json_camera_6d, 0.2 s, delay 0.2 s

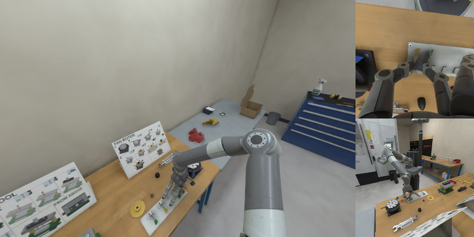R 17 465 827, 0 84 54, -67 40 -63, 0, tips 0 -13 175, 30 119 162, 0 9 177, -30 122 159. Base. Camera 879, 0 -84 -54
{"arm": {"position": [0.017, 0.465, 0.827], "rotation": [0.745, 0.359, -0.562, -0.667, 0.399, -0.629], "gripper": 0.000, "thumb": [0.000, -0.013, 0.175], "index": [0.030, 0.119, 0.162], "middle": [0.000, 0.009, 0.177], "ring": [-0.030, 0.122, 0.159]}, "base": [0.000, 0.000, 0.000]}

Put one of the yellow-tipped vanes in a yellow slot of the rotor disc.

{"arm": {"position": [0.018, 0.420, 0.806], "rotation": [0.826, 0.302, -0.476, -0.564, 0.440, -0.699], "gripper": 0.000, "thumb": [0.000, 0.002, 0.168], "index": [0.030, 0.110, 0.169], "middle": [0.000, -0.014, 0.165], "ring": [-0.030, 0.109, 0.169]}, "base": [0.000, 0.000, 0.000]}
